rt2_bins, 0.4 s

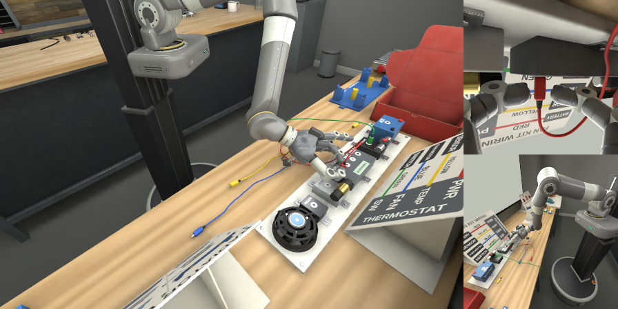R 704 -208 885, 91 -3 -41, 4 100 2, 22, tips 0 -24 158, 30 112 167, 0 21 160, -30 108 170. Base. Camera 544 -733 1356, -25 70 -67, 95 29 -5

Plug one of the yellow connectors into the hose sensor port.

0 121 126 148 128 129 129 218 128 128 128 128 133 124 128 128 128 128 136 121 128 128 128
